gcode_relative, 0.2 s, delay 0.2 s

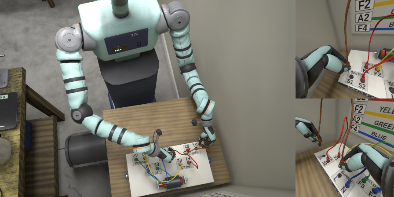R 560 77 998, -19 55 -81, 95 31 -2, 0, tips 12 31 104, 13 50 106, 6 37 54. L 570 224 999, 33 -48 -82, -82 -57 1, 1, tips 12 -31 104, 13 -50 106, 5 -38 54. Base. Camera 630 -86 2032, -33 12 -94, 29 96 2

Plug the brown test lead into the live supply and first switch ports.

T1 G91 G1 X0.5 Y0.0 Z-14.1 A0.2 B0.0 C0.1 S0.0
T1 M100 (thumb) -1.0 -7.0 3.0
T1 M100 (index) -1.0 5.8 3.2
T1 M100 (middle) 0.1 1.0 -1.4
T2 G91 G1 X-0.5 Y-0.2 Z-14.8 A0.0 B-0.1 C-0.3 S0.0
T2 M100 (thumb) -1.1 3.9 2.1
T2 M100 (index) -1.2 -3.7 2.0
